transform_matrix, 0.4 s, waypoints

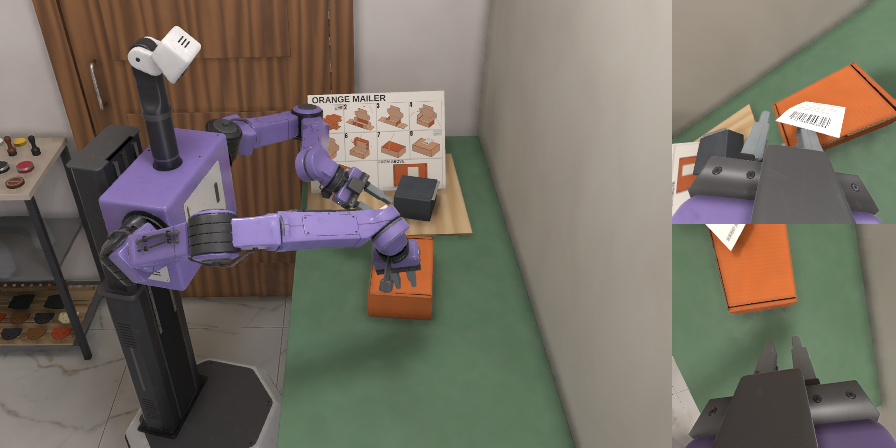R 631 -72 997, 16 34 -93, 97 15 22, 24. L 524 185 996, 83 7 -55, -27 -82 -50, 40. Base. Camera 804 -1181 2000, -23 77 -60, 96 26 -3
right matrix: -0.209 0.965 0.156 0.631 0.929 0.146 0.341 -0.072 0.306 0.216 -0.927 0.997; gripper: 0.024
left matrix: 0.490 -0.268 0.830 0.524 -0.564 -0.823 0.067 0.185 0.665 -0.500 -0.554 0.996; gripper: 0.040
base: 0.000 0.000 0.000

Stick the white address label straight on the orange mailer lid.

right matrix: -0.213 0.953 0.214 0.643 0.938 0.138 0.318 -0.043 0.274 0.268 -0.924 0.987; gripper: 0.015
left matrix: 0.529 0.087 0.844 0.533 -0.386 -0.861 0.330 0.158 0.756 -0.500 -0.422 0.978
